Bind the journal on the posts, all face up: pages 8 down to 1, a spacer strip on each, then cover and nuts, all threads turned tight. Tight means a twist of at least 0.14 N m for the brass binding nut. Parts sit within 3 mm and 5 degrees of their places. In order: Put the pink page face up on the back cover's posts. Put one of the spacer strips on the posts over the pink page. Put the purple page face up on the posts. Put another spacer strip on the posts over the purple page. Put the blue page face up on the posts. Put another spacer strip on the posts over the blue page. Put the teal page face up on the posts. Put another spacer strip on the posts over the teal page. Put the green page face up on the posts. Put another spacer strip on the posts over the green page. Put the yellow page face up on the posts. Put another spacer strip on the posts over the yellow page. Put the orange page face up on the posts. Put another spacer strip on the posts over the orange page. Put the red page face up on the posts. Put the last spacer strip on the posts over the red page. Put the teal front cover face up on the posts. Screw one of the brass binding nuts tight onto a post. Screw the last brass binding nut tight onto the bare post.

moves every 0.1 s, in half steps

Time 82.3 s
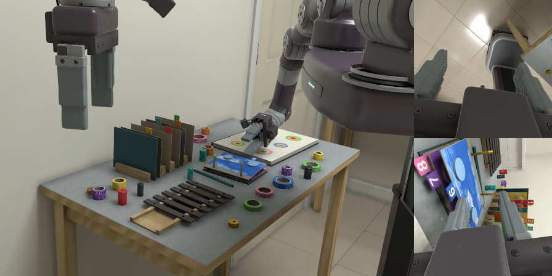C519 R538615567447530421483405475043e572537581 L466544387501600500510500600094e519446401

R489444510486514489479
R467438496478524482500
R449436482470534474500
R441436473465538468500
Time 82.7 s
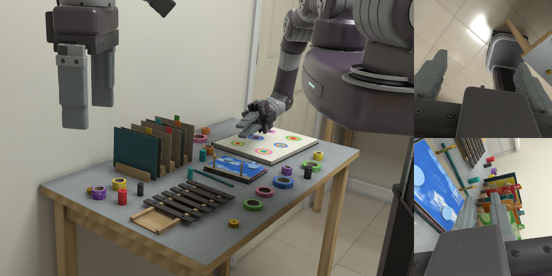C519 R531602567437526427467406494022e571524584 L466544387501600500510500600094e519446401

R439440469462538467500
R444450465461538465500
R446458459462536461500
R452468454461534459500
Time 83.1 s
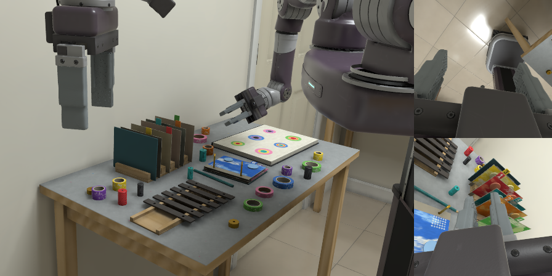C519 R518592560425527439446422531022e564508584 L466544387501600500510500600094e519446401

R459478451462532456500
R465486444463530453500
R472494436464526451500
R479504428465522448500
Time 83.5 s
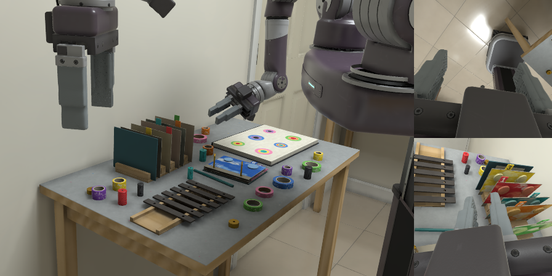C519 R510589548424538448435456563022e554498580 L466544387501600500510500600094e519446401

R487510425468520446500
R497516418474518444500
R506520413477514442500
R514524412481512440500
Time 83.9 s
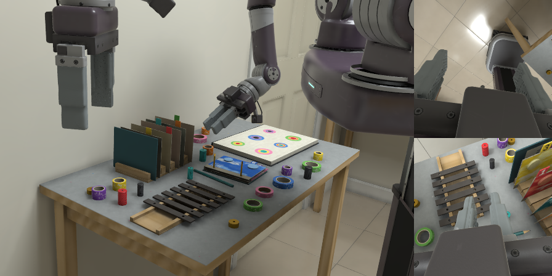C519 R508592530437558448436500577022e539492571 L466544387501600500510500600094e519446401

R523526412486510438500
R528530418495508438500
R527532426503508441500
R520530440510510447500
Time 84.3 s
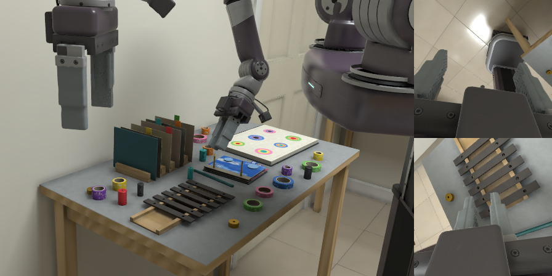C519 R513599512465578449450531581022e520487552 L466544387501600500510500600094e519445401

R514530449517512452500
R497530461522516459500
R481528469526522466500
R463524473526530475500
